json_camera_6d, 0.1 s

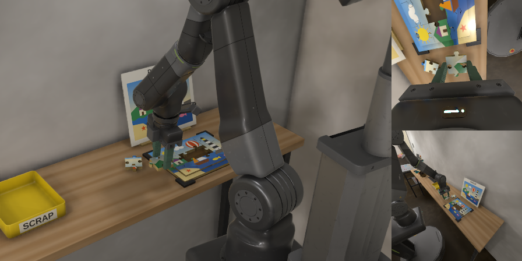R -93 77 1380, -11 82 55, 54 52 -66, 47. Base. Camera 822, 5 -87 -49
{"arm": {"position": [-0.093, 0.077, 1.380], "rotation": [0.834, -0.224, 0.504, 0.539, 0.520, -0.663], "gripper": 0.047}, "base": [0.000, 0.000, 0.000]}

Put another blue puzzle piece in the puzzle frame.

{"arm": {"position": [-0.061, 0.058, 1.421], "rotation": [0.811, -0.263, 0.523, 0.579, 0.490, -0.651], "gripper": 0.041}, "base": [0.000, 0.000, 0.000]}
